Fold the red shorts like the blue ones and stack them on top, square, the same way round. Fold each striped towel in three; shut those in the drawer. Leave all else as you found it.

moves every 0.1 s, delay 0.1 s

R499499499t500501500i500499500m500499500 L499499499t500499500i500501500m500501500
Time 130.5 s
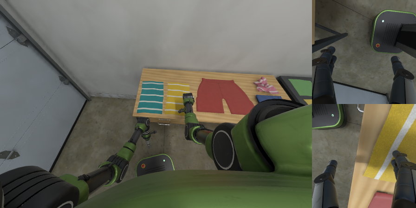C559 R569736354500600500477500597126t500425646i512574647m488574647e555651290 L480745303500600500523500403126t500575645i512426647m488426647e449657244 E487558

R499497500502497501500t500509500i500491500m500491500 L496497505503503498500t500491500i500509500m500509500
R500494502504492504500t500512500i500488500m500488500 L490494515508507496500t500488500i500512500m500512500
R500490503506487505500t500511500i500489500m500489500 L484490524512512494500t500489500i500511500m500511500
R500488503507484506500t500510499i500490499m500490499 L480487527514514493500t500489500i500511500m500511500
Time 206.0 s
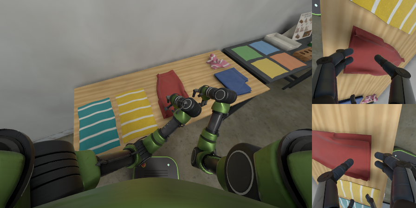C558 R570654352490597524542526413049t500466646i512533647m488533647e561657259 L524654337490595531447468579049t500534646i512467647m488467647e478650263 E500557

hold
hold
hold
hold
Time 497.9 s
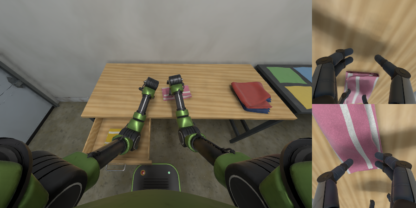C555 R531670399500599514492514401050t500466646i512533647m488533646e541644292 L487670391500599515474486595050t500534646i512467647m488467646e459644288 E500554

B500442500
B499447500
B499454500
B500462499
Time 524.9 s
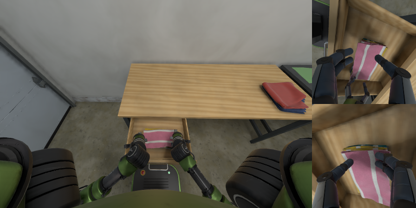C555 R533700306500596528487527405050t500466645i512533646m488534647e581649204 L477677292500598518478483596051t500535646i512467647m488467647e414653219 E500554

R500503492
R500502492
R500502492
R500501491
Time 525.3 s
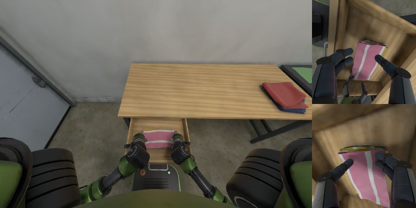C555 R533701304500596528487527405050t500466645i512533646m488534647e584648204 L477677292500598518478483596051t500535646i512467647m488467647e414653219 E500554

R500501492
R500496493
R500491494
R500487495
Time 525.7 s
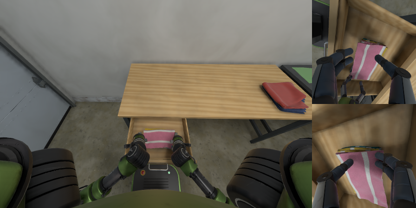C555 R533700301500596528487527405050t500466645i512533646m488533647e586647203 L477677292500598518478483596051t500535646i512467647m488467647e414653219 E500554

R500485495
R500480494499500500500
R500474494
R500469494498500500500
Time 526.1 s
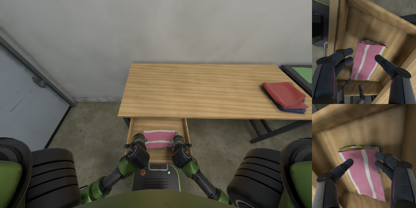C555 R534695300500596527487527405050t500466645i512533646m488533647e588646203 L477677292500598518478483596051t500535646i512467647m488467647e414653219 E500554

R500467494498500500500
R500466494498500500500
R500468494498500500500
R500477495
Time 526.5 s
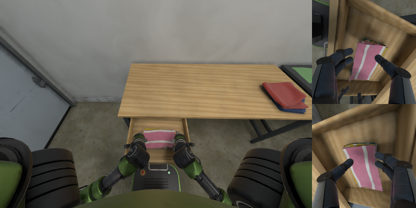C555 R534684298500597525487525404050t500466645i512533646m488533647e589645204 L477677292500598518478483596051t500535646i512467647m488467647e414653219 E500554

hold
hold
hold
hold
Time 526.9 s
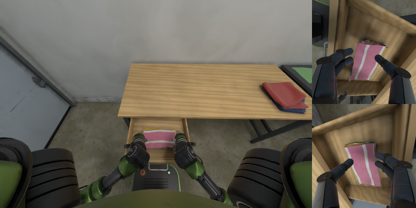C555 R534680297500597524487524404050t500466645i512533646m488533647e590646204 L477677292500598518478483596051t500535646i512467647m488467647e414653219 E500554

hold
hold
R500500501
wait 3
B499500500
B492500500
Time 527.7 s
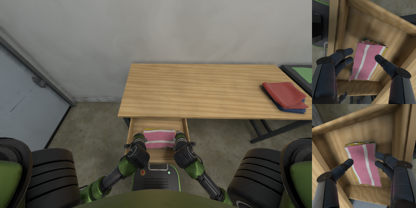C555 R534680297500597524487524404050t500466645i512533646m488533647e589646204 L477677292500598518478483596051t500535646i512467647m488467647e414653219 E500554

B479500500
B464500500
B452500500
B444499500
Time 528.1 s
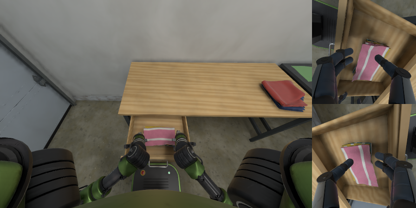C556 R534680295500597524487524404050t500466645i512533646m488533647e589646202 L477677291500599517478484596051t500535646i512467647m488467647e414652216 E500554

B440499500
L501500501 B441500500
B446500500
B455500500
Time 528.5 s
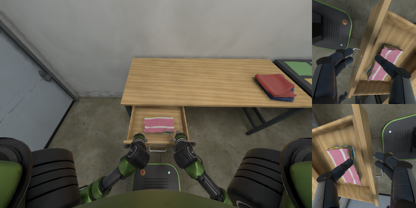C555 R533680297500597525487524404050t500466645i512533646m488533647e589646205 L477677292500598518478483596051t500535646i512467647m488467647e414653220 E500554

B468500500
B482500500
hold
hold
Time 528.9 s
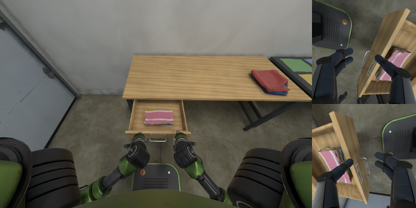C555 R534680298500597525487525404050t500466645i512533646m488533647e589646207 L477677293500598518478482596051t500535646i512467647m488467647e414653221 E500554

hold
hold
hold
hold
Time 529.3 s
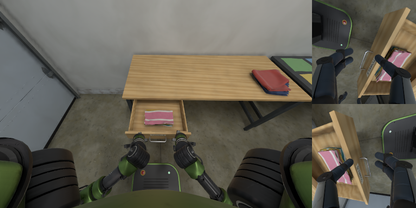C555 R534680297500597524487524404050t500466645i512533646m488533647e589646204 L477677292500598517478483596051t500535646i512467647m488467647e414653218 E500554

hold
hold
hold
R500507500506500500500t500505500i500496500m500494499
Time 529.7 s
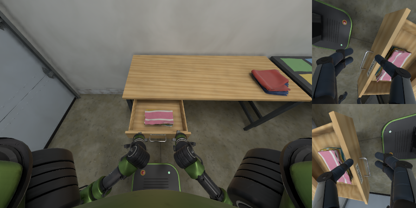C555 R534680297500597524487524404050t500466645i512533646m488533647e589646204 L477677292500598518478483596051t500535646i512467647m488467647e414653219 E500554

R499514500512499499500
R499521500516498499500i500496501m500495500
R499522501517497499500t500505500i500496500m500495500
R499523501518497499500i500495500m500496500
